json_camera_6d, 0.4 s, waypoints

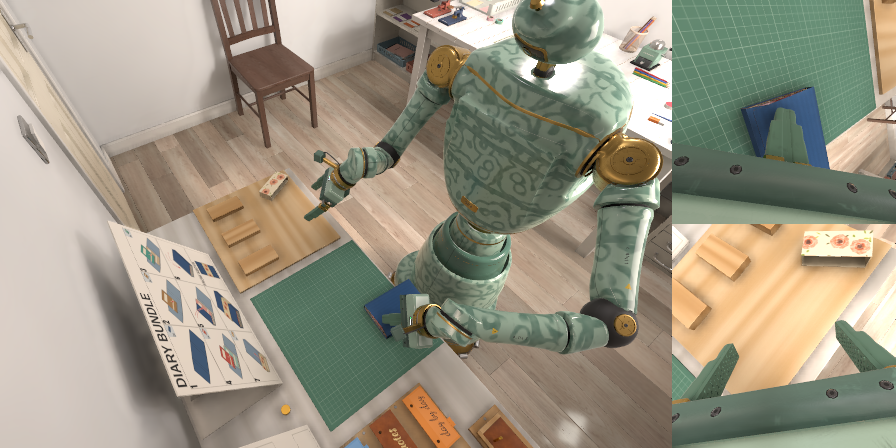R -67 -66 1055, -64 42 65, 13 -77 62, 110. L 125 228 879, -51 19 84, -3 -98 20, 0. Base. Camera 870, 0 -62 -79
{"right": {"position": [-0.067, -0.066, 1.055], "rotation": [-0.761, -0.478, -0.438, 0.129, -0.774, 0.620], "gripper": 0.110}, "left": {"position": [0.125, 0.228, 0.879], "rotation": [-0.862, -0.076, -0.502, -0.031, -0.979, 0.202], "gripper": 0.000}, "base": [0.000, 0.000, 0.000]}

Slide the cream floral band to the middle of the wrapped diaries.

{"right": {"position": [-0.187, -0.146, 1.134], "rotation": [-0.685, -0.670, -0.286, 0.442, -0.695, 0.568], "gripper": 0.110}, "left": {"position": [0.125, 0.230, 0.881], "rotation": [-0.862, -0.076, -0.501, -0.032, -0.979, 0.204], "gripper": 0.000}, "base": [0.000, 0.000, 0.000]}
